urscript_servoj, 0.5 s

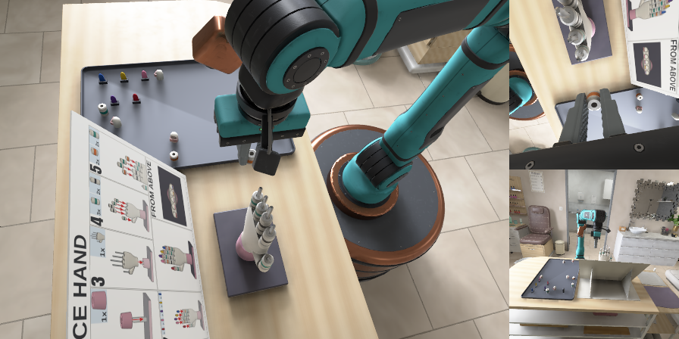R joints -15 -2 87 -1 96 107, 606 144 251, 0 -1 -100, 100 -4 0, 16. Camera 723 382 692, -23 -42 -88, -96 26 12
servoj([-0.2622, -0.0419, 1.5106, -0.0094, 1.6695, 1.8684])
rq_move(218)

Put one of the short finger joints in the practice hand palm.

servoj([-0.3447, -0.0200, 1.4737, -0.0007, 1.6858, 1.9505])
rq_move(234)
